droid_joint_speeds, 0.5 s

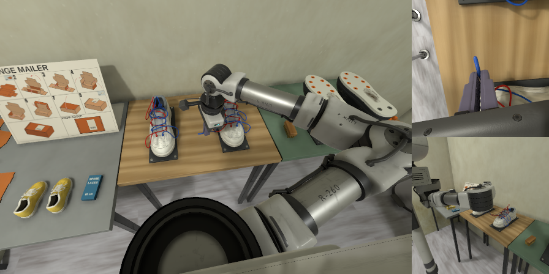R joints 78 97 -89 126 -82 80 -52, 630 -79 123, 5 11 -99, 98 16 7, 4. Torso joints 616. Base. Head -9 54. Camera 243 -12 618, 59 -10 -80, -16 -99 0

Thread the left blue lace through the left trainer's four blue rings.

[0.07, -0.01, 0.69, -0.08, 0.49, -0.18, 0.38, 1.00, -0.002, 0.000, 0.000, 0.000, 0.00, 0.00]
